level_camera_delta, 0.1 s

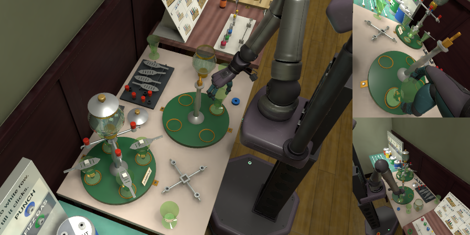R 221 1201 1003, -1 100 1, -92 -1 -40, 55, tips 15 11 124, 24 80 125, 7 81 125, -10 43 56, -22 42 51. Base. Camera 1335, 2 81 59, 100 -2 0

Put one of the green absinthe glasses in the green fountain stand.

R501504500500500500485t501517498i499492500m500492499r500500500l500500500
